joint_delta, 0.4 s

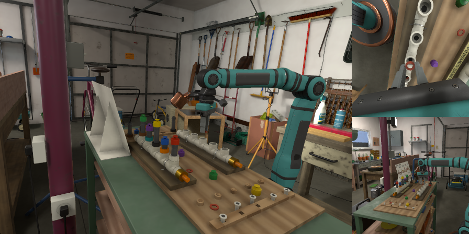R joints 17 -12 105 0 87 48, 510 -141 125, 0 0 -100, 91 41 0, 24. Camera 1126 525 376, -55 -80 -22, -83 55 6

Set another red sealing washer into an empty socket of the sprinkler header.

R502501508500491498496
